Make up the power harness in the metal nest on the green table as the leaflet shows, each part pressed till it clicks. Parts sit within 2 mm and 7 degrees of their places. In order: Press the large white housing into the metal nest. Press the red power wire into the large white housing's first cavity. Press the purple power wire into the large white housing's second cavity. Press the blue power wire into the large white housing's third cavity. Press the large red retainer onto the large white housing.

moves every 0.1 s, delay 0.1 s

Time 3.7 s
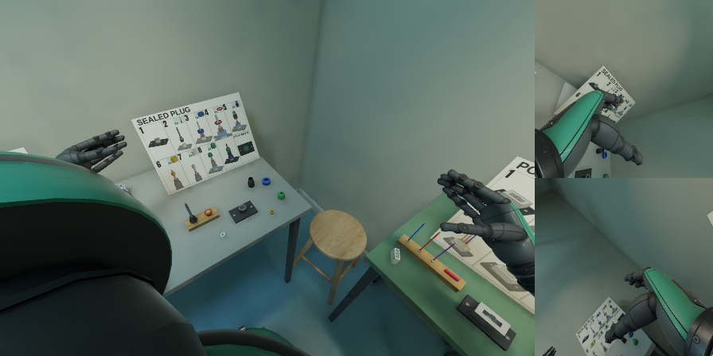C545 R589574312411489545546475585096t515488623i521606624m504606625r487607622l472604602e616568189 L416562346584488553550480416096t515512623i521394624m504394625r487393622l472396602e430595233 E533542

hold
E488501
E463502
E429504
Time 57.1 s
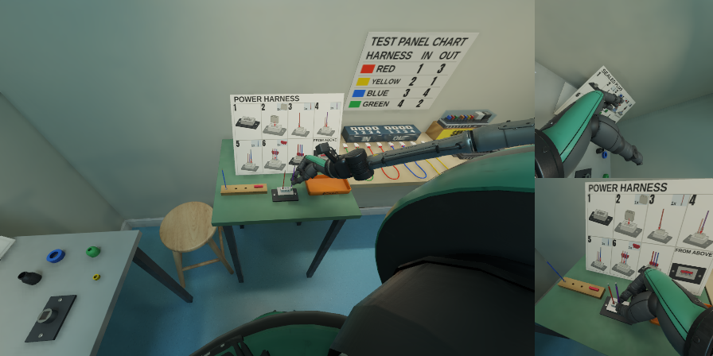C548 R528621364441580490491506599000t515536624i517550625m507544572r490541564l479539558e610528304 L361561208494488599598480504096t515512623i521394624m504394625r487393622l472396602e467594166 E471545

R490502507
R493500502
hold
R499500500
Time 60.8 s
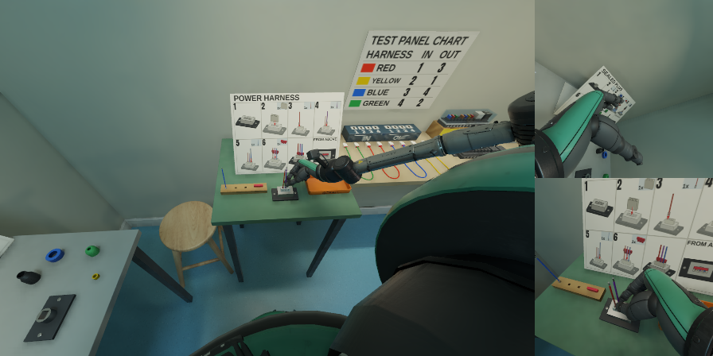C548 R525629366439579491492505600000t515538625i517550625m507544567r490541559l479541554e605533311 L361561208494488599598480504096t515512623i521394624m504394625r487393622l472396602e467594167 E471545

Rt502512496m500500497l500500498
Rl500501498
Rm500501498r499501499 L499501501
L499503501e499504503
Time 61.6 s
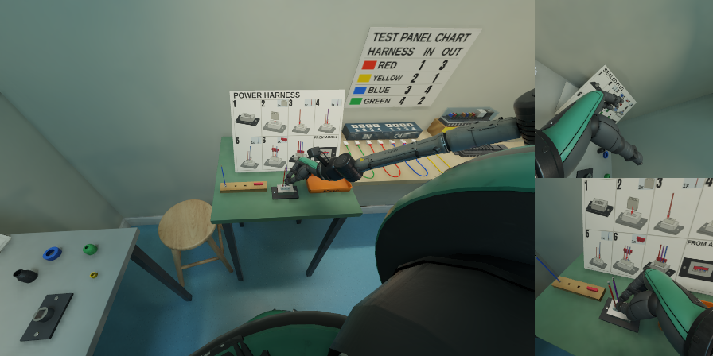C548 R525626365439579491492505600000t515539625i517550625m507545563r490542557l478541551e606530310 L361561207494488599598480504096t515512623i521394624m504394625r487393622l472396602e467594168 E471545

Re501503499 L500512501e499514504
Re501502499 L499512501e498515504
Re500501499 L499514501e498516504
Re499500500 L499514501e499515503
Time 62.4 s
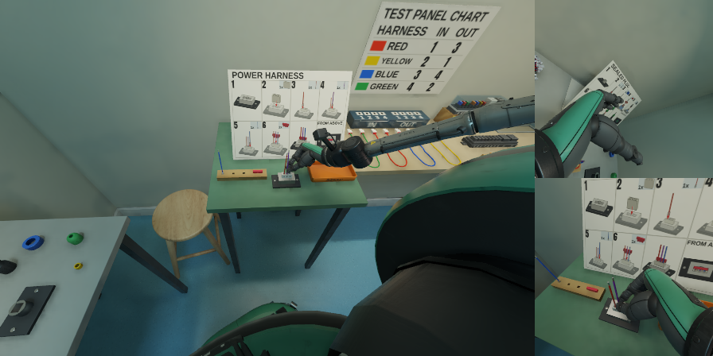C550 R527614362439579491492505600000t515539625i517550625m507545563r490542557l478541551e608518305 L363560204494488599598480504096t515512623i521394624m504394625r487393622l472396602e468594167 E471545

Re498500499 L500512500e499513503
Re498501499 L499510501e499512503
L499509501e499510503
R498501500t504512496r500501499 L499507501e499508503
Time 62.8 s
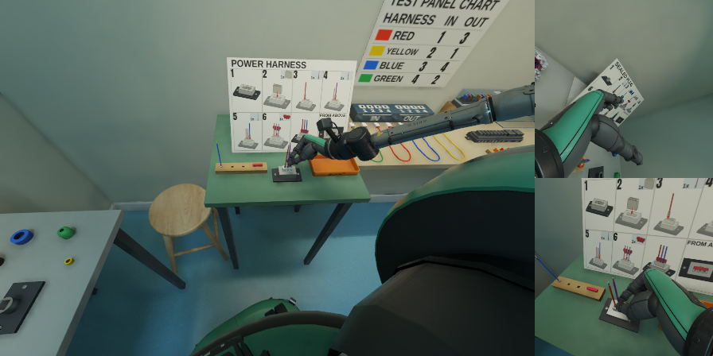C551 R528608360439579491492505600000t515539625i517550625m507545563r490542557l478541551e609513302 L364559202494488599598480504096t515512623i521394624m504394625r487393622l472396602e469594167 E471545

L500505500e499506503
L500503500
hold
hold
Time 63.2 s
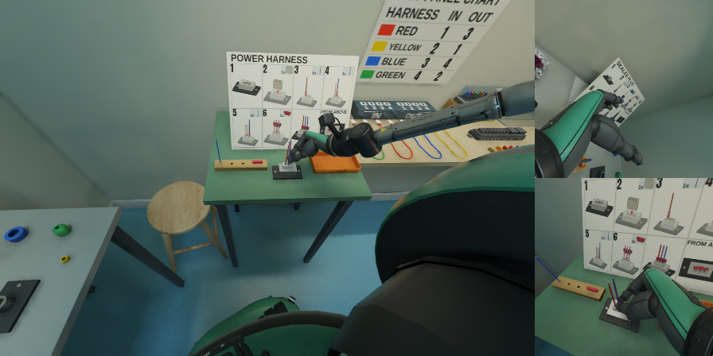C551 R529607359439579491492505600000t515539625i517550625m507545563r490543556l478541551e609512302 L364558202494487599598480504096t515512623i521394624m504394625r487393622l472396602e469594167 E471545

R498504501
R498506501
R498506500
R498505500
hold
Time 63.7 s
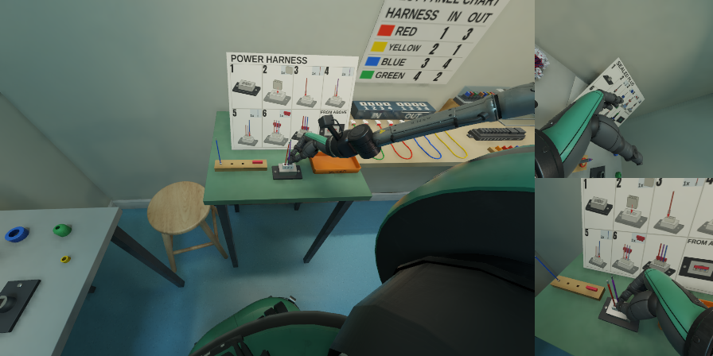C551 R529608360439579491492505600000t515540624i517550625m507545563r490543556l478541551e609513302 L364559202494487599598480503096t515512623i521394624m504394625r487393622l472396602e469594167 E471545

Rt501507498i501494498m500500501
R497500500t502507498i501493497r500500501l500500501
R497499499i502492497e503503498
R497498499t504508498
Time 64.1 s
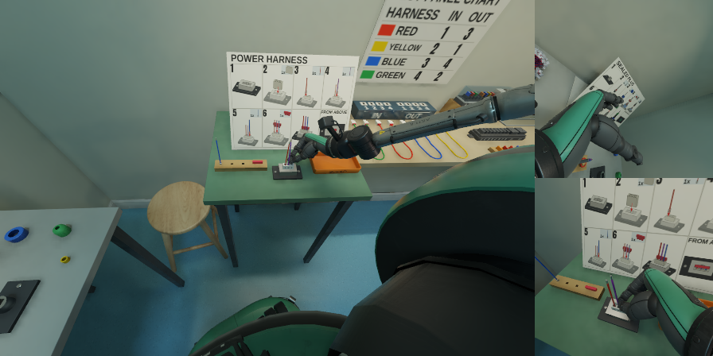C551 R529609360439579491492505600000t512543623i517549625m507545564r490543557l478541552e610514302 L364559202494488599598480504096t515512623i521394624m504394625r487393622l472396602e469594167 E471545

Rm500500499r500500499l500500499
R498499499
hold
Ri500491497
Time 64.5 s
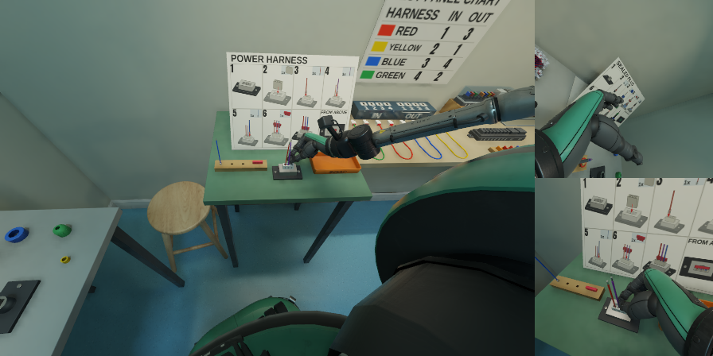C551 R529608360439579491492505600000t511544623i518549625m507545563r490543556l478541551e610514301 L364559202494488599598480504096t515512623i521394624m504394625r487393622l472396602e469594167 E471545

hold
Rr500501500
Rt506509498i502492497
hold
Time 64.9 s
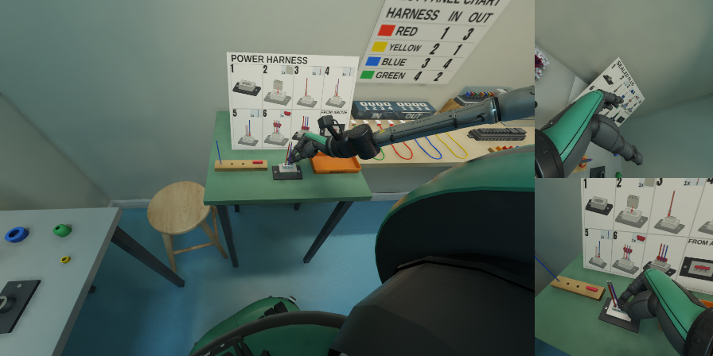C551 R529608360439579491492505600000t509543624i517547624m507545563r490543556l478541551e610514301 L364559202494488599598480504096t515512623i521394624m504394625r487393622l472396602e469594167 E471545

Ri501492497
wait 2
R499499500t506508498i500494497
R499498500t506506499i500495498m500500501r500499501l501500501
R499496500t507505499i501496498m500499503r500499502l501499502
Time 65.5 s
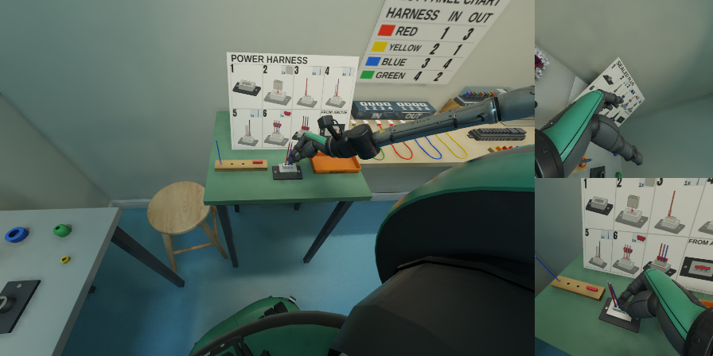C551 R528608360439579491492505599000t508543624i517548624m507545563r490543556l478541551e610514301 L364559202494488599598480504096t515512623i521394624m504394625r487393622l472396602e469594167 E471545

R500495500m500499504r500499503l501499503e502500497
R500495500t507504500i500496499m500499504r500499503
Rr500499503l500500502
Rt507503500i500496499m500500502l500500502
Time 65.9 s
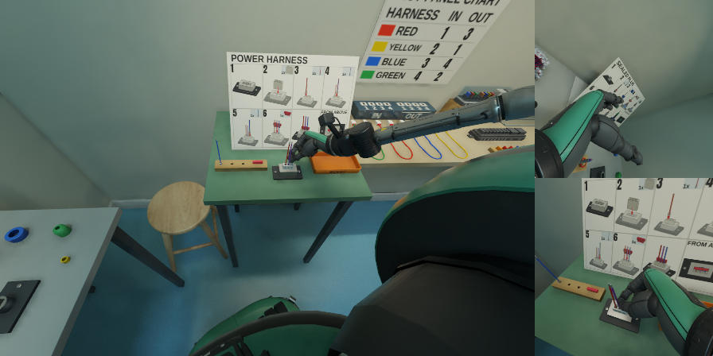C551 R528606360439579491492505600000t508543624i517549625m507544567r490542560l479540554e610513300 L364559202494488599598480504096t515512623i521394624m504394625r487393622l472396602e469594167 E471545

Rt507502500i501500500m500500502r500499502l500499502
Rt507501500i500501500m500500503r500499503l501499502
Rm500500504r500499503l501499503
R499499499t506501500r500500503
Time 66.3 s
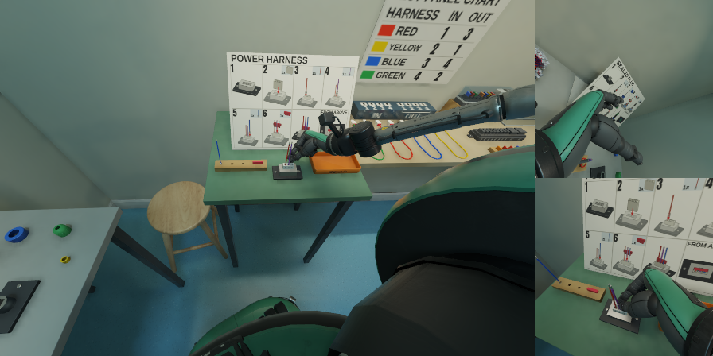C551 R528606360439579491492505600000t509542624i517548625m507544571r490540563l479539557e610513300 L364559202494488599598480504096t515512623i521394624m504394625r487393622l472396602e469594167 E471545

Ri499502501m500500502l500500502
Rm500500502
Rr500500501l500500501
Rt506503500i500498500m499500500
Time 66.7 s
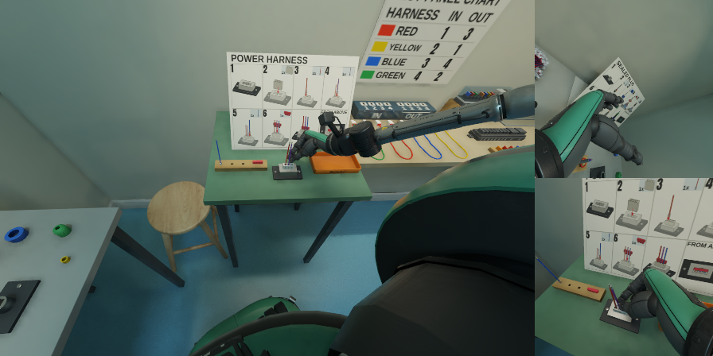C551 R528606359439579491492505600000t509543624i517551625m507544574r490540565l479539559e610513300 L364559202494488599598480504096t515512623i521394624m504394625r487393622l472396602e469594167 E471545

Rm500500499r500500499l500500499
Rm500500498
Rt507501500i500501500m500500499
Rt507500500m500500501r500500501l500500501
hold
Rt506500501i499503501
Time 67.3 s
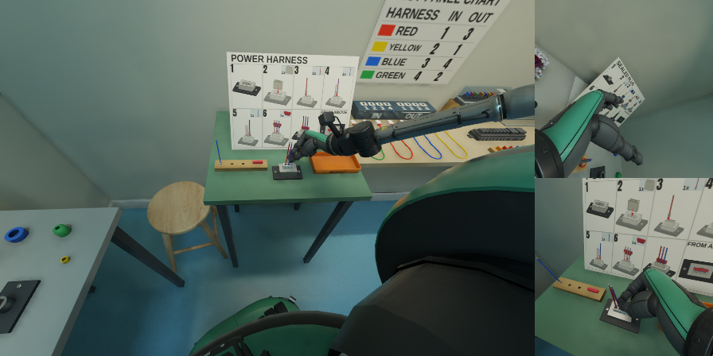C551 R528606359439579491492505600000t509542624i517549625m506544574r490540565l478539559e610513300 L364559202494488599598480504096t515512623i521394624m504394625r487393622l472396602e469594167 E471545

Rt506496501i498507502
Rt506492500i498511501
Rt506491500i498512501
Rt506491501i499506499
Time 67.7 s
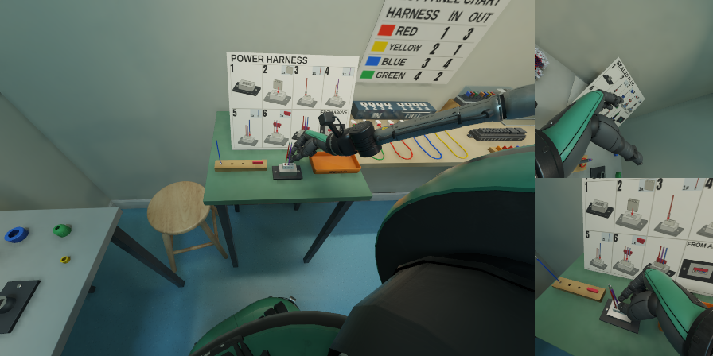C551 R528606360439579491492505600000t511538623i516559626m506544574r490540566l478539559e610513300 L364559202494488599598480504096t515512623i521394624m504394625r487393622l472396602e469594167 E471545

Rt506493501i500502499
hold
Rt500501500
hold
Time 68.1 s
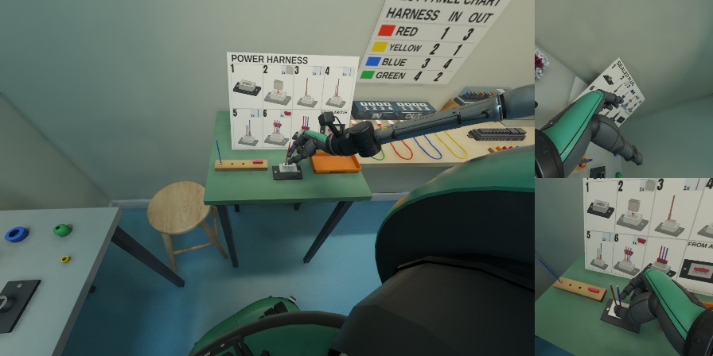C551 R528606359439579491492505600006t517531624i516560625m506544574r490540566l478539559e610513300 L364559202494488599598480504096t515512623i521394624m504394625r487393622l472396602e469594167 E471545

hold
Rt499501500
hold
hold
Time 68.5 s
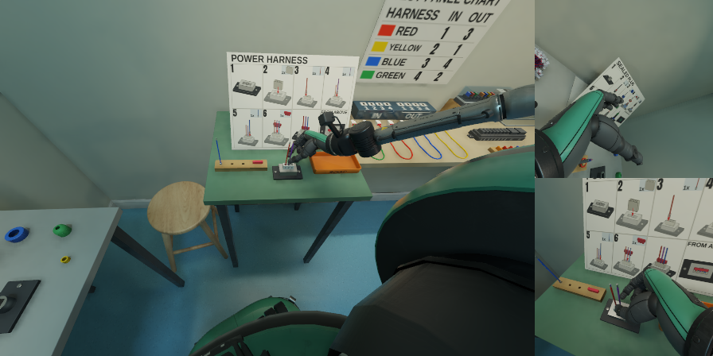C551 R528606359439579491492505600004t515533624i516560625m506544574r490540566l478539559e610513300 L364559202494488599598480504096t515512623i521394624m504394625r487393622l472396602e469594167 E471545

hold
hold
R501501499502500500500
R501503498503500499500
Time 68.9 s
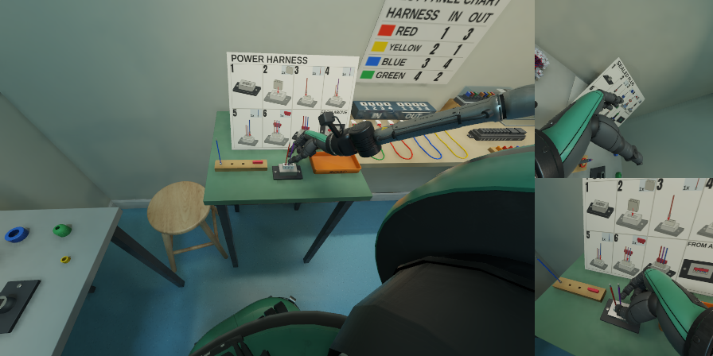C551 R528606359439579491492504600004t515533624i516560625m506544574r490540566l478539559e611513300 L364559202494488599598480504096t515512623i521394624m504394625r487393622l472396602e469594167 E471545

R500503497504500499500e508512494
R500503497504500499500e507513494
Re506509495
hold
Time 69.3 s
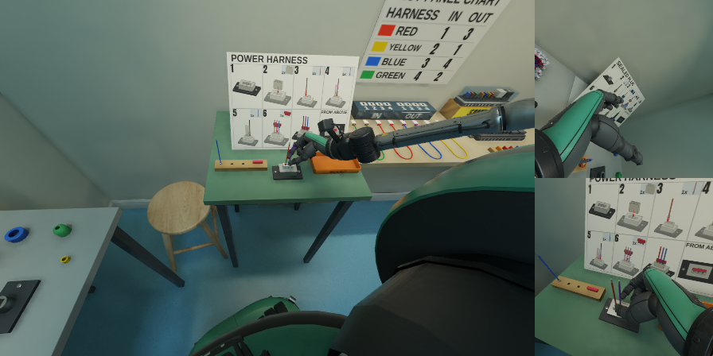C551 R529607358440580495492499600004t515533624i516560625m506544574r490540566l478539559e613517298 L364559202494488599598480504096t515512623i521394624m504394625r487393622l472396602e469594167 E471545

hold
hold
R500500500
Rt500505500i500496500
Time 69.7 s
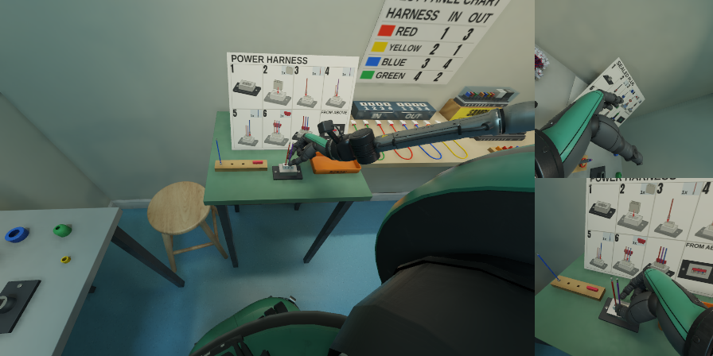C551 R529608359440580495492499600004t515533624i516560625m506544574r490540566l478539559e613518298 L364559202494488599598480504096t515512623i521394624m504394625r487393622l472396602e469594167 E471545

hold
Rt500505500i501496500
Rt500505500i501496500
Rt500503500i501496500
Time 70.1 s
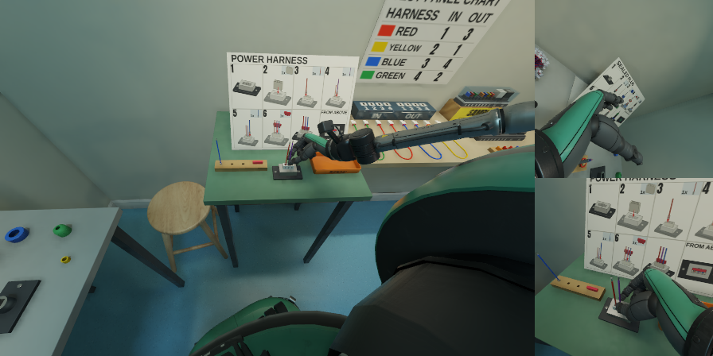C551 R529608359440580495492499600000t515538625i516556625m506544574r490540566l478539559e613518298 L364559202494488599598480504096t515512623i521394624m504394625r487393622l472396602e469594167 E471545

R500500500t500499500i500496500
Rt500504499i500498499
Rm500500499r500500499l501500499
Rt500506498m500500498r500500498
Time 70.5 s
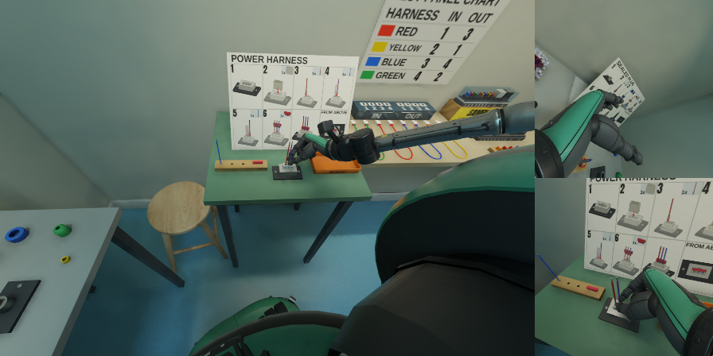C551 R529608359440580495492499600000t515539625i516554625m506544574r490540566l479539559e613518298 L364559202494488599598480504096t515512623i521394624m504394625r487393622l472396602e469594167 E471545

Rt500505499l500500498
Ri500498500
Rt500504499m500500499
hold
hold
